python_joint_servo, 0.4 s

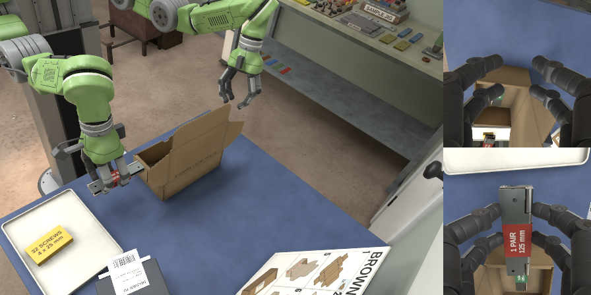R joints 0 -11 77 51 59 -148 -117, 523 -199 107, 7 -1 -100, -100 4 -7, 28, tips 19 -22 146, 18 22 146, -18 22 146, -18 -22 146. L joints 9 -11 86 44 76 -150 -110, 532 214 155, 12 -21 -97, 97 22 8, 30, tips 18 23 147, 18 -23 147, -18 -23 146, -18 23 147. Torso joints 719. Base. Camera 954 -403 700, -41 58 -71, 71 69 16
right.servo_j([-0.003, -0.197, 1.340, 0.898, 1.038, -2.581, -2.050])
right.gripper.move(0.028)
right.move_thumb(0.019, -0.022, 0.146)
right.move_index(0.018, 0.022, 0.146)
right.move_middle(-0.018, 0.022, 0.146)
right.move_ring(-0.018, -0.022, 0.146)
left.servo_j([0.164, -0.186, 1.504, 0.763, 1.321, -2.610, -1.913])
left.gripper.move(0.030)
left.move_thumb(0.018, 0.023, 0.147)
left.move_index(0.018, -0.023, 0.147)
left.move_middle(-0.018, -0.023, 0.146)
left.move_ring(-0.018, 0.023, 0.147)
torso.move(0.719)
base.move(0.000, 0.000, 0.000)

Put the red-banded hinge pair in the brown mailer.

right.servo_j([-0.259, -0.110, 1.342, 0.775, 0.985, -2.526, -1.857])
right.gripper.move(0.013)
right.move_thumb(0.019, -0.002, 0.137)
right.move_index(0.018, -0.007, 0.132)
right.move_middle(-0.018, -0.007, 0.132)
right.move_ring(-0.018, 0.007, 0.132)
left.servo_j([0.164, -0.188, 1.504, 0.766, 1.320, -2.609, -1.914])
left.move_thumb(0.018, 0.023, 0.146)
left.move_index(0.018, -0.023, 0.146)
